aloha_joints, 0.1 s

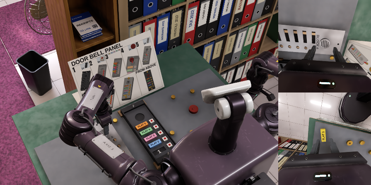R joints 102 99 -115 111 -78 -6 86, 322 -472 81, 0 1 -100, -27 96 0, 33. L joints 99 21 -118 74 -68 15 52, 568 138 93, 0 0 -100, 100 -3 0, 60. Torso joints 819. Base. Camera -305 503 1441, 54 -34 -77, -54 -84 0
[1.724, 0.359, -2.067, 1.285, -1.181, 0.258, 0.910, 0.54, 1.775, 1.731, -2.004, 1.942, -1.358, -0.112, 1.504, 0.30, 0.819, 0.000, 0.000, 0.000]

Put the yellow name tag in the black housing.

[1.724, 0.359, -2.067, 1.284, -1.181, 0.258, 0.909, 0.54, 1.770, 1.744, -1.996, 1.931, -1.362, -0.119, 1.501, 0.30, 0.819, 0.000, 0.000, 0.000]
